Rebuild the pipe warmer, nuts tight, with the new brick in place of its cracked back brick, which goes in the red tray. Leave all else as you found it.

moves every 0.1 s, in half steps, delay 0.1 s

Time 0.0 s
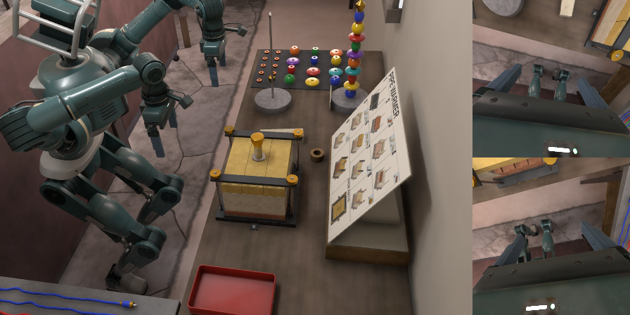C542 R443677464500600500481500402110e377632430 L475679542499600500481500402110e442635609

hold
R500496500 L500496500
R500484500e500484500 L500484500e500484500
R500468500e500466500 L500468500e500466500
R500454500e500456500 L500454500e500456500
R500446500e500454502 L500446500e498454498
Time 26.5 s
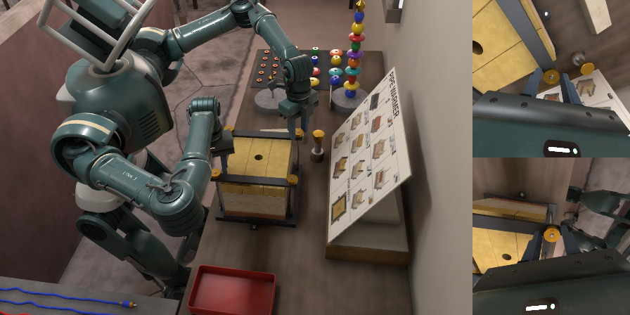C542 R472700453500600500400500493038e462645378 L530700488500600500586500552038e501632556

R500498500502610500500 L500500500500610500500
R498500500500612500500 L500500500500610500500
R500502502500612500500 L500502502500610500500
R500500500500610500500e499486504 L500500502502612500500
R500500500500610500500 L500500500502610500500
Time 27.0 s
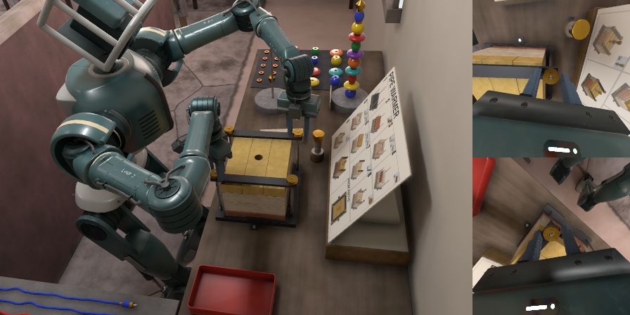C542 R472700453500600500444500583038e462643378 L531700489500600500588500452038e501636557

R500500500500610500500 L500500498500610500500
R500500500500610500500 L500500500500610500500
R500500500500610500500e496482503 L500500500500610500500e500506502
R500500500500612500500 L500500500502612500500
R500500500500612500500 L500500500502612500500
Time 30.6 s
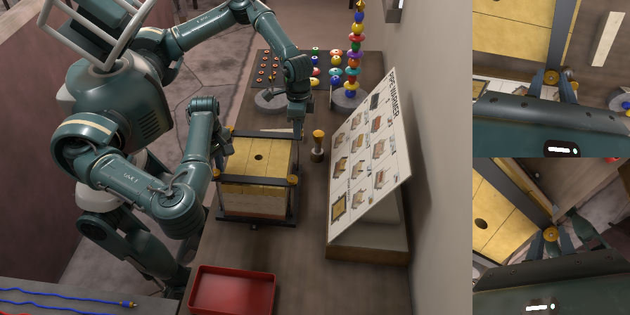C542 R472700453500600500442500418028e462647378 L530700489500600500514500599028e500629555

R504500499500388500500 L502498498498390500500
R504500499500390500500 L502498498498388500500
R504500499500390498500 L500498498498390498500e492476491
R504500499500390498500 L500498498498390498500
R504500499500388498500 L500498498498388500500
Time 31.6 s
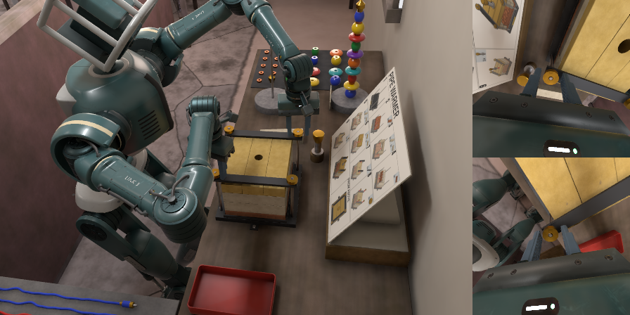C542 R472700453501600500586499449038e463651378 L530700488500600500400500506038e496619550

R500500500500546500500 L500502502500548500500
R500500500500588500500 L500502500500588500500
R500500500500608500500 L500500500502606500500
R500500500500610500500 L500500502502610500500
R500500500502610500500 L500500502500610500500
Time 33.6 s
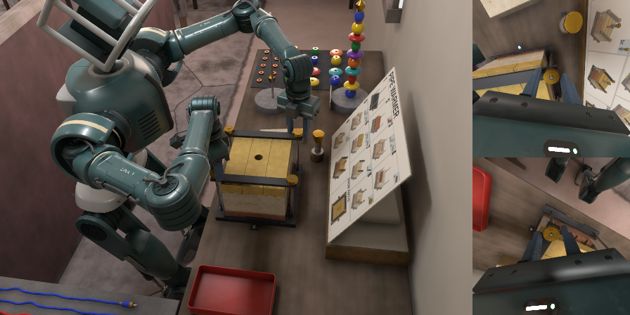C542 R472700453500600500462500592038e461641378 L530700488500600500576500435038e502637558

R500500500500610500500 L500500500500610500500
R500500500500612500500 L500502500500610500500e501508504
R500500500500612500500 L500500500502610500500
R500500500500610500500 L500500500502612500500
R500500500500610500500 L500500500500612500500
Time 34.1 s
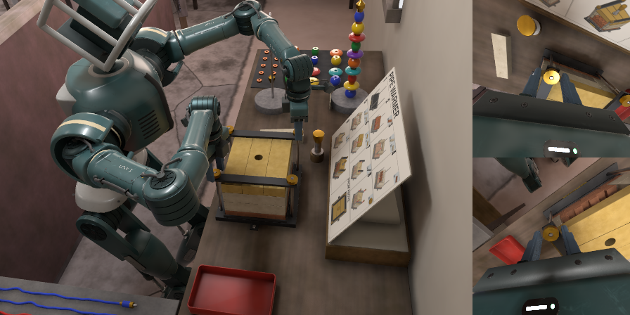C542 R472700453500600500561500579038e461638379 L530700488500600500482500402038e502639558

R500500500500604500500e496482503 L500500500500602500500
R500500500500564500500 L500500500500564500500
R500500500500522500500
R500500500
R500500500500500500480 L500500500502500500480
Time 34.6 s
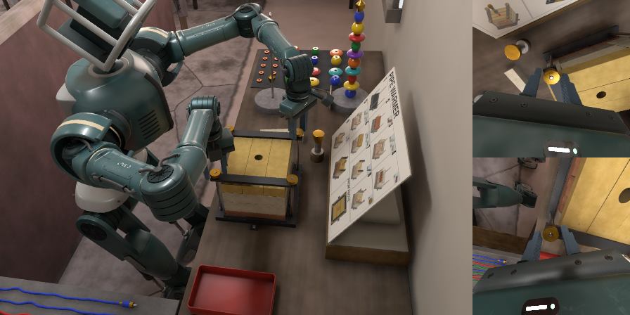C542 R472700453500600500595500531038e460635379 L530700488500600500429500429038e502642559

hold
L500500500500500500500
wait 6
L500500502
hold
hold
R502500500500452500500 L500500502500454500500
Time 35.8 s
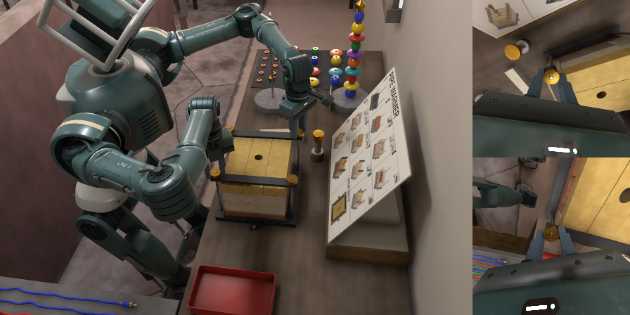C542 R472700453500600500595500531029e460635379 L530700488500600500429500429029e502642558

R502500500500406500500 L500500502498406500500e498488500
R502500500500390500500 L500500502498390500500
R502500500500390500500 L500500502498388500500
R502500500500390500500e502512500 L500500502498388500500
R502500500500390500500 L500500502498388500500
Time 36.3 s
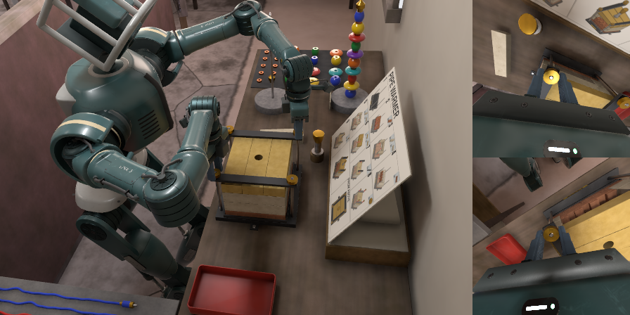C542 R472700453500600500538500592029e461639379 L530700488500600500507500400029e502640558

R502500500500390500500 L500500502498388500500e496484501
R502500500500388500500 L500500502498388500500
R502500500500388500500 L500500502498388500500
R502500500500390500500e500504498 L500500502498388500500
R502500500500390500500 L500500502500388500500
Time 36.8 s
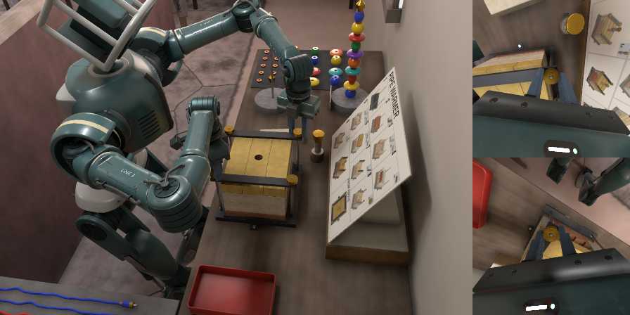C542 R472700453500600500440500580029e462642378 L530700488500600500590500456029e502637558

R502500500500388500500 L500500502500388500500e495480497
R502500500500390500500 L500500502500388500500
R502500500500390500500 L500500502500388500500
R502500500500388500500 L500500502500388500500
R502500500500390500500 L500500500500390500500
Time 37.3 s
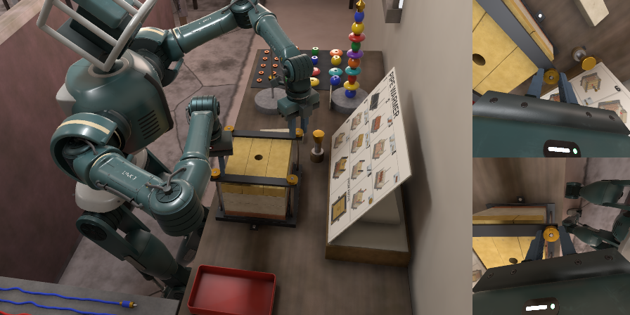C542 R472700453500600500401500487029e462645378 L530700489500600500583500556029e501633557

R502500500500390500500e500506500 L500500500500390500500e493478495
R502500500500390500500 L500500500498388500500
R502500500500390500500 L500500500498388500500
R502500500500390500500 L500500500498390500500
R502500500500390500500e502506500 L500498500498390500500e493478493
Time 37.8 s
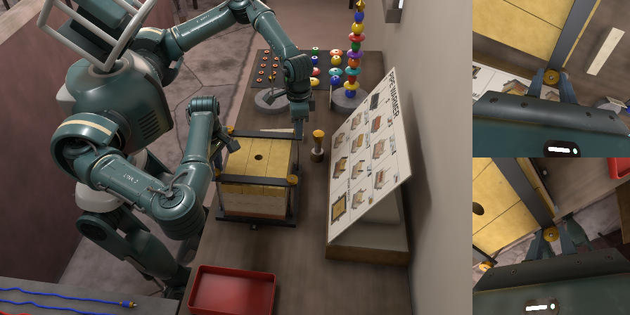C542 R472700453500600500461500408029e462648378 L530700489500600500493500600029e499628555

R502500500500388500500 L500498500498390500500
R502500500500390500500 L500498500498390500500
R502500500500388500500 L500498498498390500500
R502500500500388500500e500504500 L500498498498390500500
R502500500500398498510 L500498498498396498510e489474488
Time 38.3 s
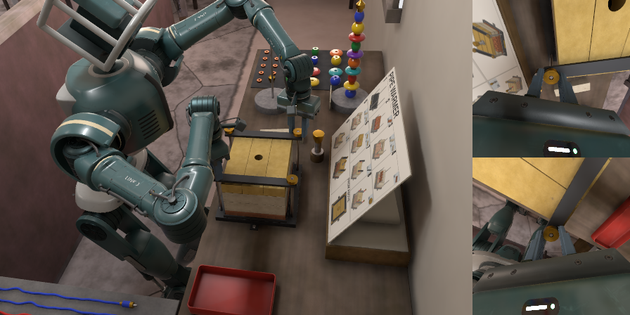C542 R472700453500600500560500420029e463651378 L530700489500600501410499545029e498623553

R502500500500436498509 L500498498498436498509
R502500500500476500500 L500500500500478500500
hold
R500500500500508500500 L500500500500508500500
R500500500500548500500 L500500500500546500500
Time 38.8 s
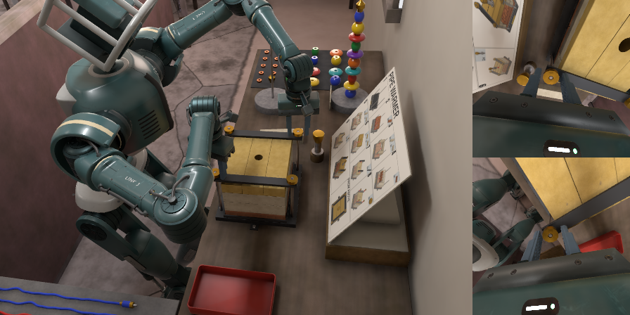C542 R472700453500600500586500449038e463651378 L530700489500600500400500507038e496620551

R500500500500588500500 L500500502500588500500
R500500500500606500500 L502500502500606500500
R498498500500610500500 L500500500500610500500
R498498500500612500500 L500500500502612500500
R500500500500612500500 L500502502502610498500
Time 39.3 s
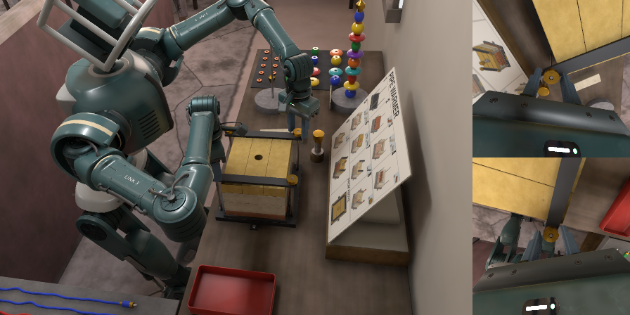C542 R472699453500600500517500402038e463650378 L530700489500600500440500580038e498624554

R502500500502610500500e496486499 L500502502500610500500
R500500500502610500500 L500500500500610500500e503512505
R500500500500610500500 L500500500500610500500
R500500500500610500500 L500500500500610500500
R500500500500610500500 L500500500502610500500
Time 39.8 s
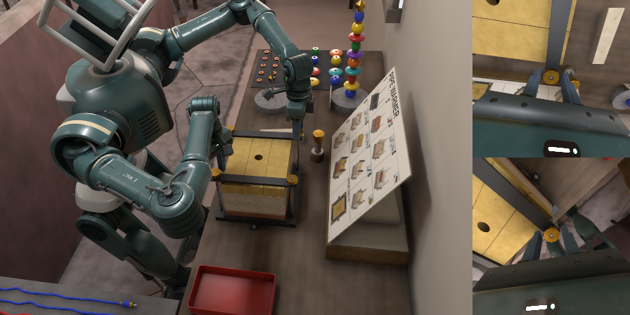C542 R472699453500600500424500435038e462647378 L530700489500600500539500592038e500629556

R500500500500612500500 L500500500502610498500
R500500500500612500500 L500500500500612500500
R500500502500610500500e498486500 L500500500500610500500e503512505
R500500500500610500500 L500500500500610500500
R500500500500610500500 L500500500502610500500
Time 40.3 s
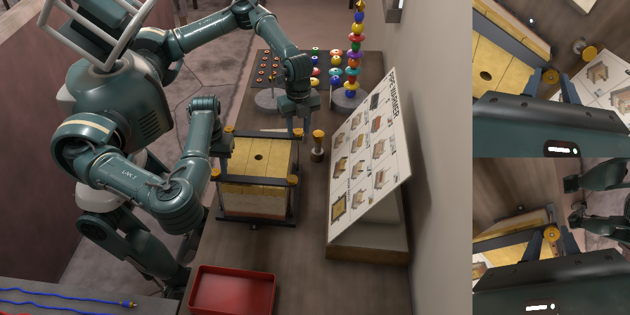C542 R472699453500600500406500534038e462644378 L531699489500600500599500512038e501634557

R500500500502610500500 L500502500502610500500
R500500500500612498500e496484501 L500500500500610500500e502508502
R500500500500610500500 L500500500500610500500
R498500500500610500500 L500500502500610500500
R500500500500610500500 L500502500502610500500
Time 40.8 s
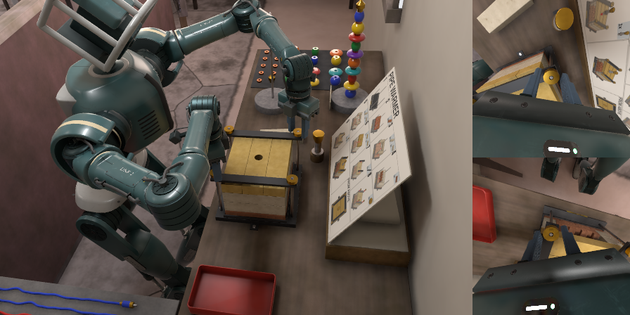C542 R472699453500600500482500598038e461641378 L530700489500600500561500421038e502637558

R500500500500610500500e499484504 L500500500502612500500
R500500500500610500500 L500500500502612500500
R500500500500610500500 L500500500500610500500
R500500500500612500500 L500502500500610500500
R500500500500604500500e496482503 L500500500500602500500e500502500
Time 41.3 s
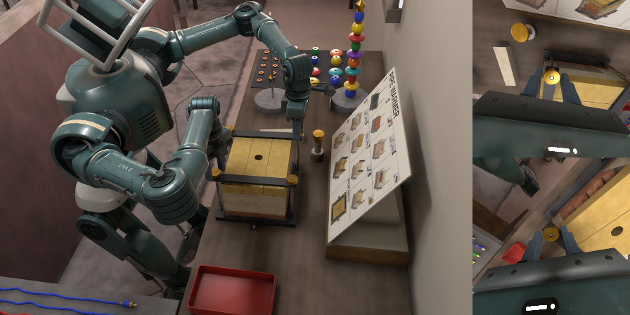C542 R472700453500600500576500565038e461637379 L530700489500600500462500408038e502641559

R500500500500564500500 L500500500502564500500
R500500500500522500500
L500500500500504500500
R500500500500500500480 L500500500500500500480
hold
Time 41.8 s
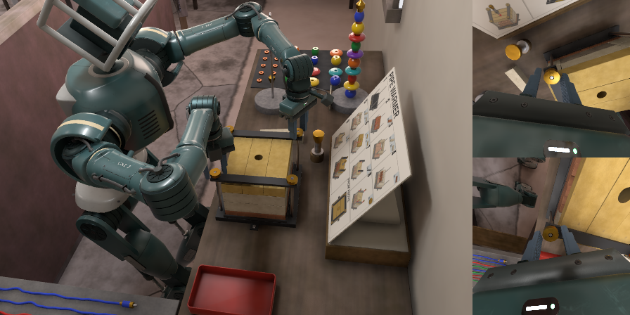C542 R472700453500600500595500531037e460635379 L530700489500600500429500429038e502641559

hold
hold
hold
hold
R502500500500452500500 L500500502500454500500
R502500500500406500500 L500500502500408500500
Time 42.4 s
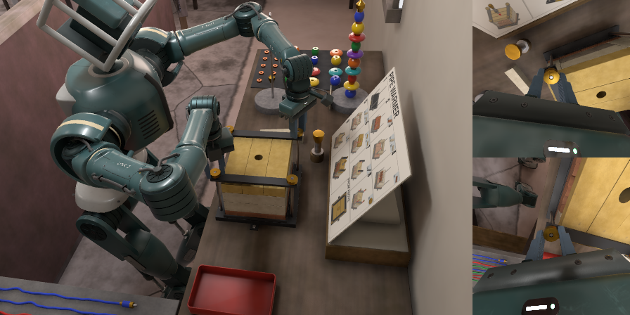C542 R472700453500600500594500535028e460635379 L530700489500600500432500426027e502641558

R502500500500392500500 L502500502500390500500
R500500502500390500500e501508496 L502500502498388500500
R500500502500388500500 L502500502498388500500e498486498
R500500500500388500500 L502500502498388500500
R500500500500390500500 L502500502498388500500
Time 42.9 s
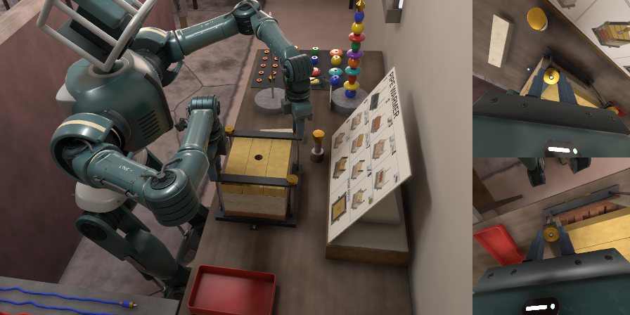C542 R472700453500600500518500598027e461638379 L530700488500600500528501404027e502639558

R500500500500390500500 L502500502498388498500
R500500500500388500500 L502500502500388498500e496484501
R500500500500388500500 L502500502500388500500
R502500500500390500500 L500498502498390500500
R502500498500390500500e500508502 L500498502500388498500
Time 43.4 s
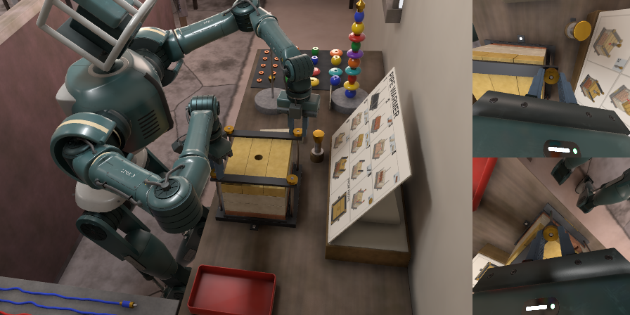C542 R472699453500600500424500565027e462643378 L530700488499600500597501476027e502636557

R502500498500390500500 L500498502500388500500
R502500498498390500500 L500498502500388500500e493480497
R502500498498388500500 L500498502500388500500
R502500498500390500500e500506500 L500498502500388500500
R502500498500390500500 L498498502500388500500
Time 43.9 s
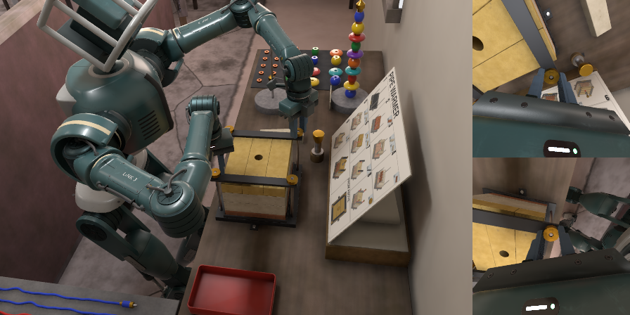C542 R472699453500600500406500467027e462646378 L531700488500600500570500572027e500632556

R504500497500390500500 L498498500498390500500
R504500497500390498500 L498498500498390500500
R504500499500390498500 L498498500498388500500e493478493
R504500499500388498500e500502502 L498498500498388500500
R504500499500390498500 L498498500498390500500
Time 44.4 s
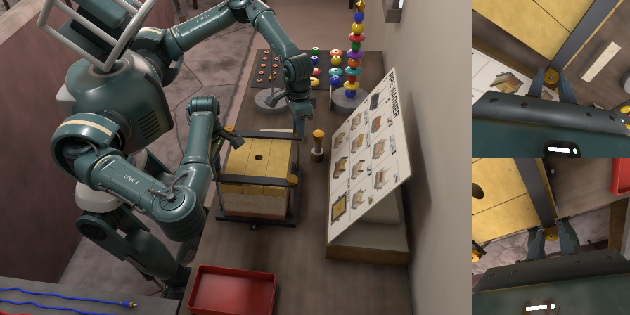C542 R472699453500600500481500402027e462649378 L531700489500600500472500596027e499627555

R504500499500390498500 L498498498498390500500
R504500499500390498500 L498498498498390500500
R504500499500390498500 L500498498498388500500e492474489
R504500499500396498511 L500498498498396500511
R504500501500434498500 L500498498498436500500
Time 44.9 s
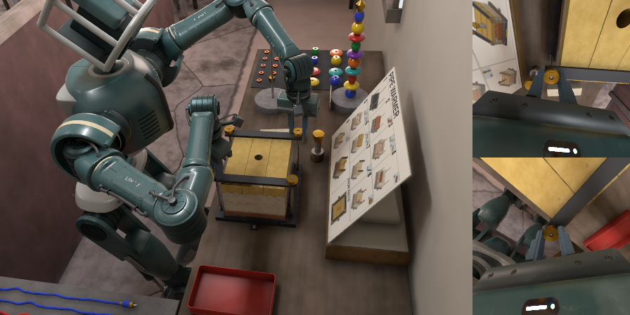C542 R472699453500600500575500433027e463651378 L530700489500600501403500525028e497622552

R502500502 L500500500498476500500
hold
R500500500500508500500 L500500500500508500500
R500500500500546500500 L500500500500548500500
R500500500500588500500e497484496 L500500500502588500500
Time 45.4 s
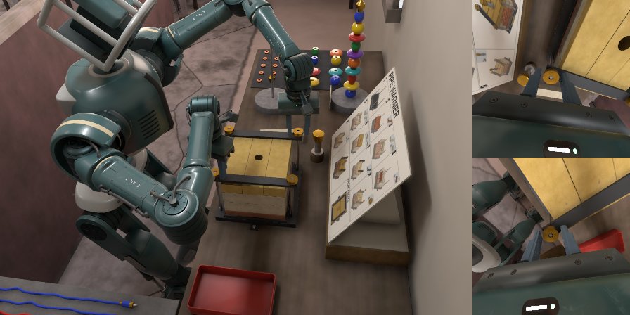C542 R472699453500600500582499443038e463652379 L530699489500600500401500513038e497620552

R500500500500606500500 L500502502502606498500
R500498500500610500500 L500500500500610500500
R500498500502612500500 L500500500500612500500e507514507
R500500500502610500500 L500500500500610500500
R500500500500610500500 L500500500502610500500
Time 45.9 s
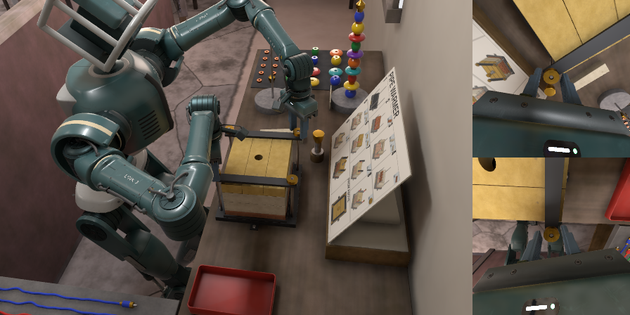C542 R472699453500600500497500400038e462649378 L531699489500600500458500591038e499626554

R500502500500610500500 L500502500502610500500
R500500500500610500500 L500500500500610500500
R500500500500610500500 L500500500500610500500
R500500500500610500500e498486498 L500500502500608500500
R500500500502610500500 L500500502500610500500
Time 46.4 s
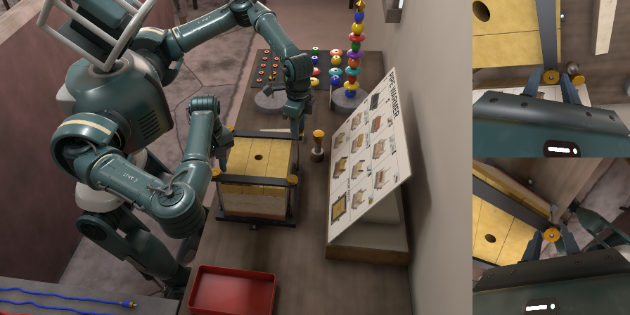C542 R472699453500600500412500452038e462647378 L530699489500600500557500582038e500631556

R500500500500610500500 L500500500500612500500e503510504
R498500500500610500500 L500500498500610498500
R500500500500610500500 L500500500500610498500
R500500500500610500500 L500502502502610500500
R500500500500610500500e496482501 L500500500502610500500
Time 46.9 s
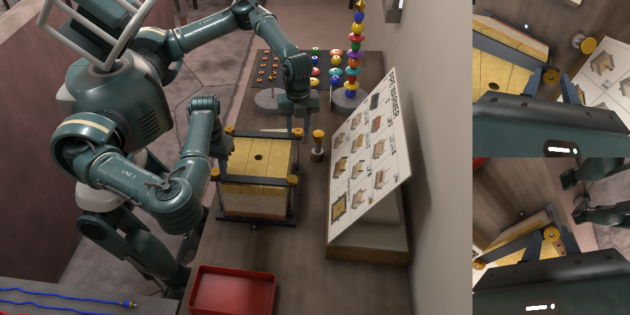C542 R472699453500600500414500551038e462644378 L530699489500600500600500492038e501635558

R500500500500612500500 L500500500502610500500
R500498500500612500500 L500500500500610500500e501508504
R500498500500610500500 L500500500500610500500
R500500500500610500500 L500500500502610500500
R500502500500610500500 L500502500502610500500
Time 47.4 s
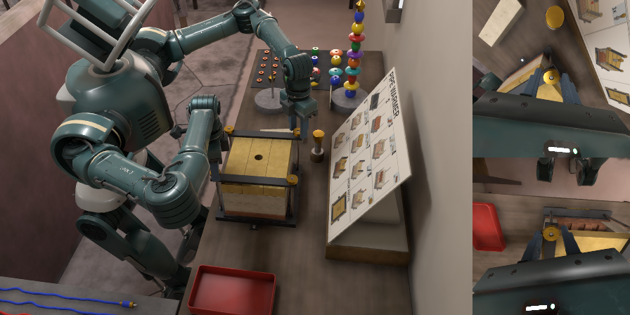C542 R472699453500600500501500600038e461640378 L530699489500600500544500410038e502638558

R500500500500610498500 L500500500500610500500
R500500500500602500500 L500500500500602500500e500504502
R500500500500564500500 L500500500502564500500
R500500500500524500500 L500500500502524500500
hold
